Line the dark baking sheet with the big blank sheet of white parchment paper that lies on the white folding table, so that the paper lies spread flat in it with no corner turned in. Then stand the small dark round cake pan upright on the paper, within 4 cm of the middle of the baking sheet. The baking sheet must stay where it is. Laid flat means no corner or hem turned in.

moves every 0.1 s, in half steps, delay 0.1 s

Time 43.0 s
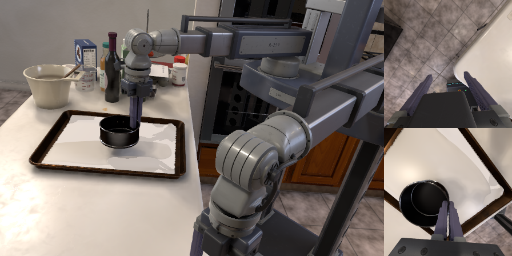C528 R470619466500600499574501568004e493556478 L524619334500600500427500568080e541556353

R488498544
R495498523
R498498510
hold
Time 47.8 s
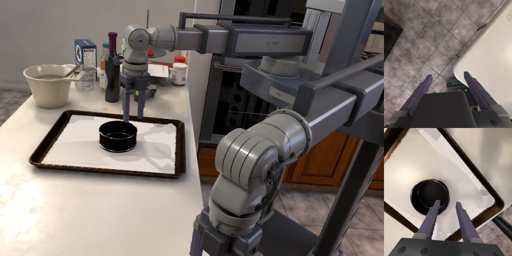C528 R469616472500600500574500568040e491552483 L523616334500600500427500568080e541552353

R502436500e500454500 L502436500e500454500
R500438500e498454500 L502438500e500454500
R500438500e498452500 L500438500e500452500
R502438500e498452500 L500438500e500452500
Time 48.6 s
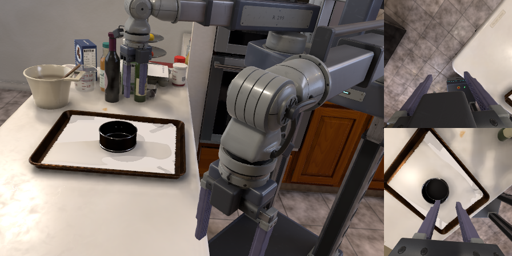C528 R469597472500600500574500568040e492534483 L523597334500600500427500568080e541534353

hold
hold
hold
hold
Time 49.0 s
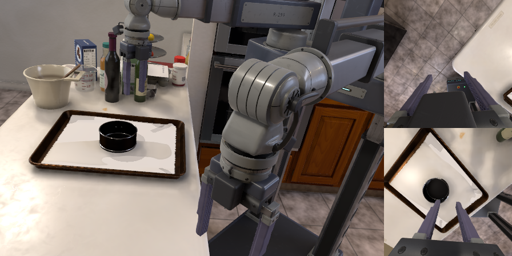C528 R469596472500600500574500568040e491534483 L523596334500600500427500568080e541534353

hold
hold
hold
hold
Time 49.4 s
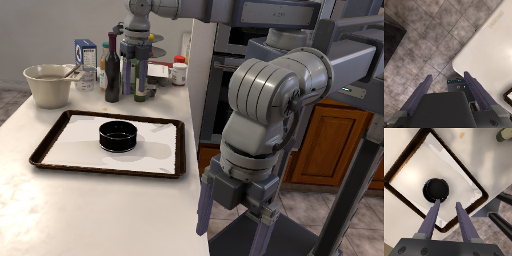C528 R469596472500600500574500568040e491534483 L523596334500600500427500568080e541534353

hold
hold
hold
hold
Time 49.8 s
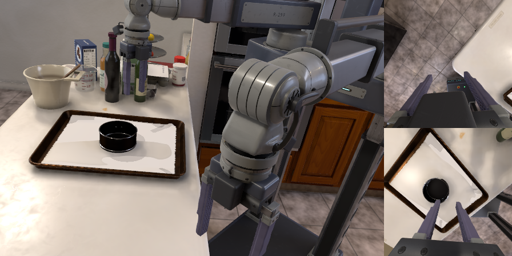C528 R469596472500600500574500568040e491534483 L523596334500600500427500568080e541534353

done
